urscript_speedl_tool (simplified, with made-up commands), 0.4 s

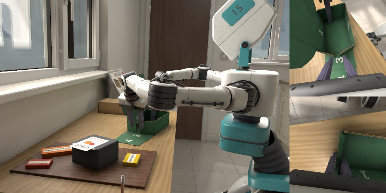R 60 367 1393, -15 99 5, -41 -1 -91, 15. L -28 326 1143, 12 88 46, 91 9 -41, 40. Base. Camera 1163, 1 16 99, 100 -3 0

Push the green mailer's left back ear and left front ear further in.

right: speedl(in_tool([0.002, 0.000, 0.005, 0.00, 0.00, 0.00]), a=5)
right: rq_move(225)
left: speedl(in_tool([0.131, -0.002, 0.074, 0.01, 0.00, -0.01]), a=5)
left: rq_move(175)
set_base([0.000, 0.000, 0.000])
